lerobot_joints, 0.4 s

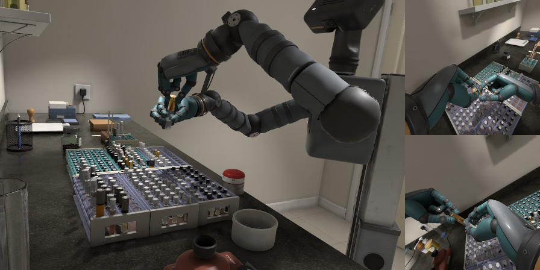R joints 60 -1 -59 85 -124 33 -106, 439 272 210, -29 92 -27, 94 33 10, 8, tips 16 34 124, 25 56 126, 6 57 125, -10 43 56, -22 42 51. L joints 74 90 -40 120 87 -71 60, 427 291 261, 27 -40 -87, -93 -33 -14, 2, tips 14 -33 124, 16 -55 126, 7 -44 64, -10 -41 57, -22 -41 52. Torso joints 731. Camera 153 969 332, 27 -94 -20, -95 -29 8
{"right_j1.pos": 60.1, "right_j2.pos": -0.9, "right_j3.pos": -58.9, "right_j4.pos": 85.1, "right_j5.pos": -124.4, "right_j6.pos": 33.1, "right_j7.pos": -105.9, "right_grip.pos": 8, "right_thumb_x.pos": 15.5, "right_thumb_y.pos": 34.0, "right_thumb_z.pos": 123.9, "right_index_x.pos": 25.0, "right_index_y.pos": 56.2, "right_index_z.pos": 125.8, "right_middle_x.pos": 6.2, "right_middle_y.pos": 56.9, "right_middle_z.pos": 124.9, "right_ring_x.pos": -9.8, "right_ring_y.pos": 42.6, "right_ring_z.pos": 56.1, "right_little_x.pos": -22.0, "right_little_y.pos": 41.8, "right_little_z.pos": 51.1, "left_j1.pos": 74.2, "left_j2.pos": 89.8, "left_j3.pos": -40.1, "left_j4.pos": 119.9, "left_j5.pos": 86.9, "left_j6.pos": -71.2, "left_j7.pos": 60.2, "left_grip.pos": 2, "left_thumb_x.pos": 14.1, "left_thumb_y.pos": -32.8, "left_thumb_z.pos": 123.7, "left_index_x.pos": 16.4, "left_index_y.pos": -54.8, "left_index_z.pos": 125.7, "left_middle_x.pos": 6.7, "left_middle_y.pos": -44.0, "left_middle_z.pos": 63.9, "left_ring_x.pos": -9.8, "left_ring_y.pos": -41.3, "left_ring_z.pos": 57.2, "left_little_x.pos": -21.8, "left_little_y.pos": -41.0, "left_little_z.pos": 51.8, "t1.pos": 731.1}

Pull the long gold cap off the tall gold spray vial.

{"right_j1.pos": 60.1, "right_j2.pos": -0.4, "right_j3.pos": -59.6, "right_j4.pos": 84.7, "right_j5.pos": -123.8, "right_j6.pos": 32.5, "right_j7.pos": -106.3, "right_grip.pos": 0, "right_thumb_x.pos": 22.5, "right_thumb_y.pos": 75.2, "right_thumb_z.pos": 100.8, "right_index_x.pos": 18.5, "right_index_y.pos": 33.1, "right_index_z.pos": 114.5, "right_middle_x.pos": 4.4, "right_middle_y.pos": 38.1, "right_middle_z.pos": 113.3, "right_ring_x.pos": -9.9, "right_ring_y.pos": 42.1, "right_ring_z.pos": 56.5, "right_little_x.pos": -21.6, "right_little_y.pos": 41.8, "right_little_z.pos": 51.1, "left_j1.pos": 74.9, "left_j2.pos": 89.3, "left_j3.pos": -39.2, "left_j4.pos": 119.1, "left_j5.pos": 87.5, "left_j6.pos": -72.7, "left_j7.pos": 59.6, "left_grip.pos": 0, "left_thumb_x.pos": 21.2, "left_thumb_y.pos": -72.9, "left_thumb_z.pos": 102.6, "left_index_x.pos": 25.3, "left_index_y.pos": -13.8, "left_index_z.pos": 98.5, "left_middle_x.pos": 6.7, "left_middle_y.pos": -45.1, "left_middle_z.pos": 62.2, "left_ring_x.pos": -9.8, "left_ring_y.pos": -42.3, "left_ring_z.pos": 56.3, "left_little_x.pos": -21.8, "left_little_y.pos": -42.0, "left_little_z.pos": 50.9, "t1.pos": 730.8}
